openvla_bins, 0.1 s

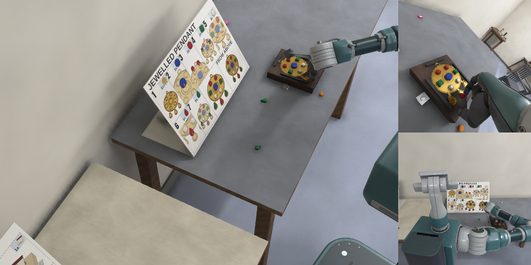R 380 -199 1873, 3 58 81, 19 -80 56, 3, tips 18 34 106, 19 58 108, 7 45 63, -10 42 56, -22 42 51. Base. Camera 1471, -3 -58 -81

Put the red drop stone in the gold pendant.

129 127 132 128 130 131 0 128 128 128 128 128 128 128 128 128 128 128 128 128 128 128 128 128 128
